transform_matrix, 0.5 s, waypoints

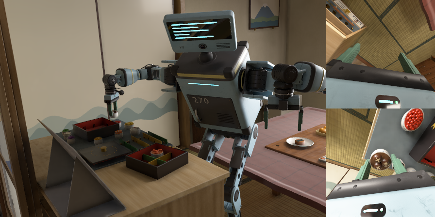R 185 -646 74, -1 1 -100, 96 29 0, 57. L 355 445 188, 0 0 -100, -25 97 0, 110. Base. Camera 1585 785 613, -78 -57 -26, -58 81 -6
right matrix: -0.294 0.956 -0.006 0.185 0.956 0.294 0.005 -0.646 0.007 -0.005 -1.000 0.074; gripper: 0.057
left matrix: -0.969 -0.248 0.003 0.355 -0.248 0.969 0.004 0.445 -0.004 0.003 -1.000 0.188; gripper: 0.110
base: 0.000 0.000 0.000

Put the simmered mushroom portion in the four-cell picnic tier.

right matrix: -0.338 0.941 -0.012 0.238 0.941 0.338 0.002 -0.570 0.005 -0.010 -1.000 0.117; gripper: 0.052
left matrix: -0.969 -0.248 0.003 0.355 -0.248 0.969 0.004 0.446 -0.004 0.003 -1.000 0.188
